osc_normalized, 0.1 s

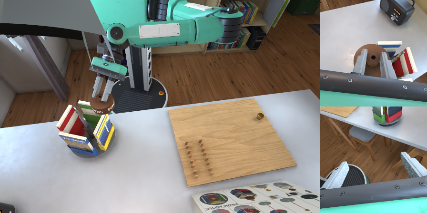R 382 -366 257, 34 79 -51, 91 -41 -4, 110. L 658 150 326, 77 -12 -62, -16 -99 -1, 27. Base. Camera 981 427 790, -58 -12 -80, -25 97 3

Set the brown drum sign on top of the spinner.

[0.000, 0.000, 0.000, 0.000, 0.000, 0.000, -1.00, 0.009, -0.029, 0.022, 0.000, 0.000, 0.000, 1.00, 0.000, 0.000, 0.000]
